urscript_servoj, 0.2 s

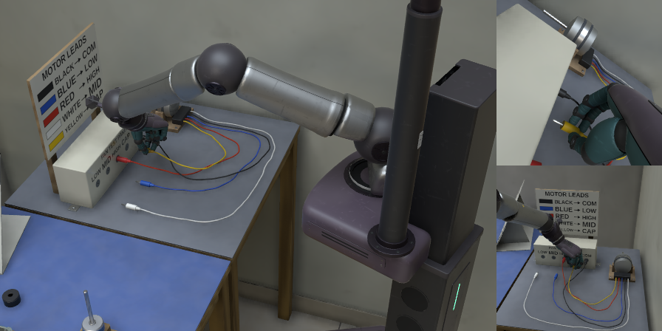R joints -34 66 -28 63 -14 59 106, 667 96 57, 3 0 -100, 22 -98 0, 6, tips 16 38 122, 24 60 125, 6 59 124, -10 42 56, -22 42 51. Torso joints 691. Base. Camera -471 1088 1157, 50 -61 -62, -78 -62 -1
servoj([-0.5894, 1.1439, -0.4803, 1.1008, -0.2435, 1.0316, 1.8587])
rq_move(239)
set_thumb([0.016, 0.038, 0.122])
set_index([0.024, 0.060, 0.125])
set_middle([0.006, 0.059, 0.124])
set_ring([-0.010, 0.042, 0.056])
set_little([-0.022, 0.042, 0.051])
set_torso([0.691])
set_base([0.000, 0.000, 0.0000])

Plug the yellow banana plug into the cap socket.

servoj([-0.5866, 1.1473, -0.4766, 1.0895, -0.2448, 1.0198, 1.8508])
rq_move(255)
set_thumb([0.017, 0.052, 0.117])
set_index([0.022, 0.051, 0.122])
set_middle([0.005, 0.053, 0.121])
set_ring([-0.010, 0.042, 0.057])
set_little([-0.021, 0.042, 0.052])
set_base([0.000, 0.000, 0.0003])
